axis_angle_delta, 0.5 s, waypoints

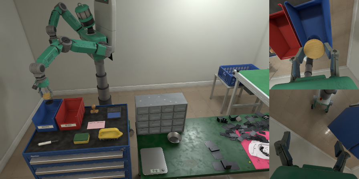R 385 -111 525, 0 0 -100, 0 100 0, 116. L 612 518 428, 0 0 -100, 87 -49 0, 57. Base. Camera 620 1800 1145, -43 -73 -53, -85 52 -4

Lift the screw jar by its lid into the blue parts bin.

right position: 0.1 0.1 0.0
left position: 2.1 2.6 -7.0; rotation: -0.20 -0.27 0.94 0.9; gripper: 4.8
base: 0.0 0.0 0.0
